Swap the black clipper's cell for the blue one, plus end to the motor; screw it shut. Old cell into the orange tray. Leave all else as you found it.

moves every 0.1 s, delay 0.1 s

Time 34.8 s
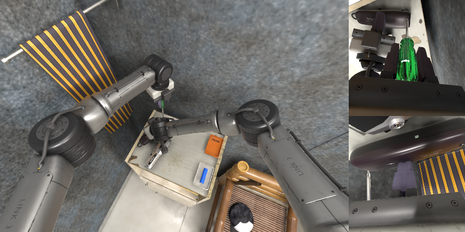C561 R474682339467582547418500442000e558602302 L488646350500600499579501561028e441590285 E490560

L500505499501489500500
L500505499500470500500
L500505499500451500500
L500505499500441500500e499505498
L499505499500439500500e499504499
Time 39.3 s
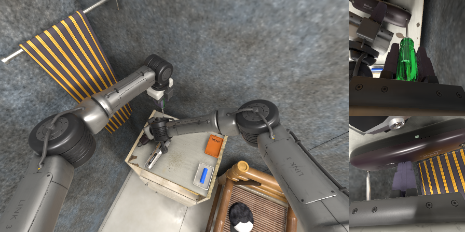C561 R474682339467582547418500442000e558602302 L488646350500600499566500575028e440590285 E490560

L500505499500498500500
L501505499501489500500
L500505499501471500500
L501505500500452500500
L501505500500443500500e501502499
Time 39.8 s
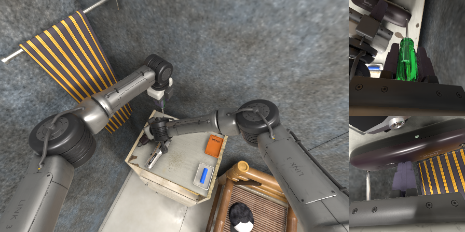C561 R474682339467582547418500442000e558602302 L489646350500600499535501594028e441591285 E490560

L501505500500441500500
L500505500500441500500
L500505500500440500500
L500505500500440500500
L500505500501441500500
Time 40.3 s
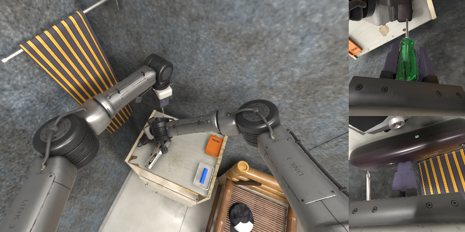C561 R474682339467582547418500442000e558602302 L489646351500600499437501577028e442592284 E490560

L500505500501440500500e499504499
L499505500500440500500e500503499
L499505500500440500500e499504498
L499505499501441500500
L499505499501440500500
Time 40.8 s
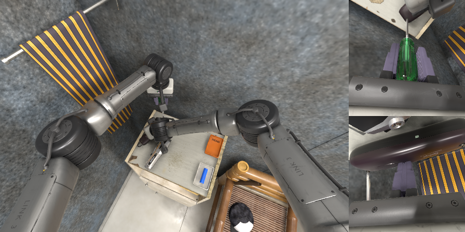C561 R474682339467582547418500442000e558602302 L488646351500600499401500483028e442593284 E490560

L499505499501440500500
L499505499500440500500
L499505499500441500500e499505498
L499505499500441500500e499504499
L499505499501444500500e498507498
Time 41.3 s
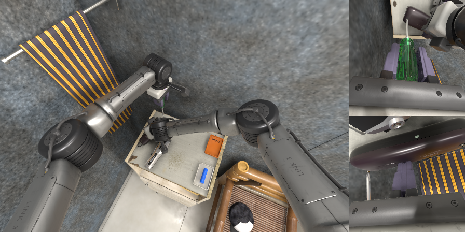C561 R474682339467582547418500442000e558602302 L488646351500600499466499406028e443595283 E490560

L500505499501463500500e499506498
hold
hold
hold
L500503499
L500500499501503500500
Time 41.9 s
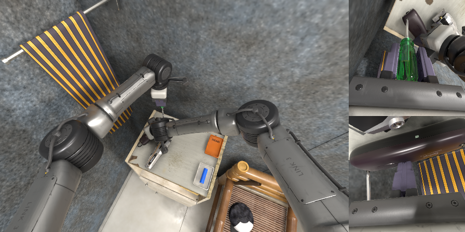C561 R474683339467582547418500442000e558602302 L488646351500600499497499400028e442596283 E490560

L500500500501522499500
L500500500500544499500
L501500500500556500500
L501500500501559500500
L501500500500559499500e499493502
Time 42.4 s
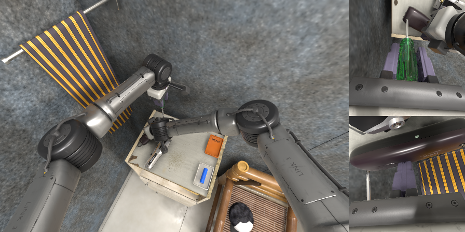C561 R474683339467582547418500442000e558602302 L488646351500600500438500422028e442596283 E490560

L501500500500560499500
L501500500500560500500
L501500499501559500500
L501500499500559499500
L501500499500559499500e498494501
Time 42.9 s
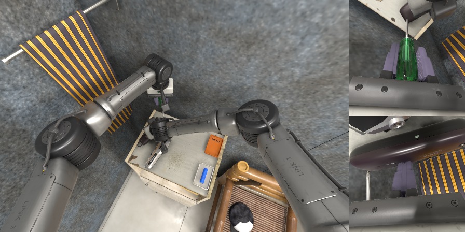C561 R474682339467582547418500442000e558602302 L489646351500600500404500528028e442593284 E490560

L501500499500559500500
L500500499500559500500
L500500499500559499500
L500500499500559499500
L500500499501559500500e498495501
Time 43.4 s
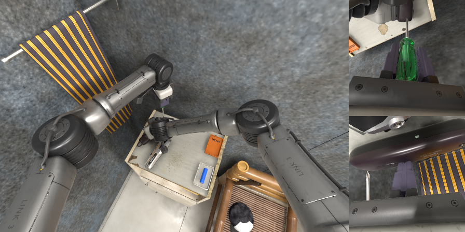C561 R474682339467582547418500442000e558602302 L489646351501600499478501598028e441592284 E490560

L500500499501559500500
L499500499500559500500
L499501499500555500500
L500503499500536500500
L500505499
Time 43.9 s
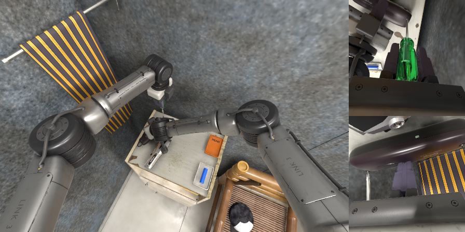C561 R474683339467582547418500442000e558602302 L489646350500600499564500577028e441590285 E490560

L500505499500499500500
L500505499501489500500
L500505499501470500500e499501501
L500505500500452500500e501502500
L500505500500443500500e502505500
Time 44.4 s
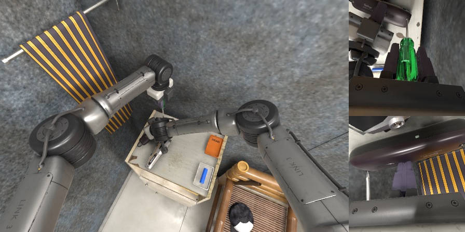C561 R474682339467582547418500442000e558602302 L489646350500600499545500589028e441590285 E490560

L501505500500441501500e502505498
L501505500500441501500e503505499
L500505500500440500500e501505499
L499505500501440500500e499505499
L499505500501440500500e499506499
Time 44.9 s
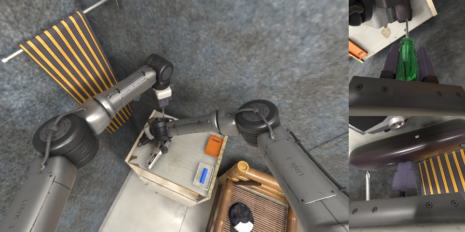C561 R474683339467582547418500442000e558602302 L489646351500600499436501577028e442592284 E490560

L499505500500441500500e500506499
L499505500500441500500e500507498
L500505499501440500500e499506499
L500505499501440501500e499505498
L499505500500440500500e500506498
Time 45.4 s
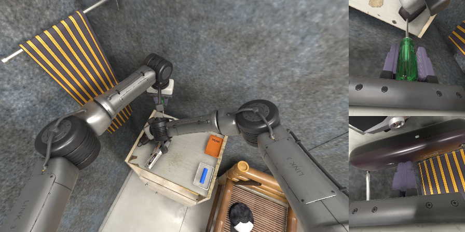C561 R474682339467582547418500442000e558602302 L489646351500600499400500493028e442593284 E490560

L499505500500440500500e501507498
L499505499501440500500e499507499
L499505499501441500500e498508498
L499505499501441500500e498508498
L499505499501444500500e499507499
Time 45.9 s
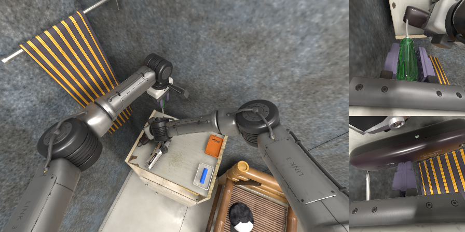C561 R474682339467582547418500442000e558602302 L488646351500600499456499410028e443596283 E490560

L500505499501463500500
L500505499501485500500
hold
hold
L500503499
